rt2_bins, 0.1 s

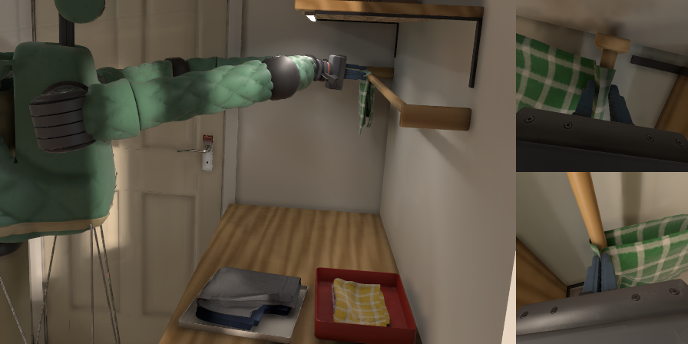R 1002 381 1374, 100 5 -8, -8 2 -100, 2. L 1071 568 1371, 99 -10 -7, 7 -3 100, 22. Base. Camera 250 -1641 1529, 19 95 -23, 98 -18 5

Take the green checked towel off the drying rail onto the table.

0 127 128 128 128 128 128 255 127 129 128 126 128 128 226 128 128 128
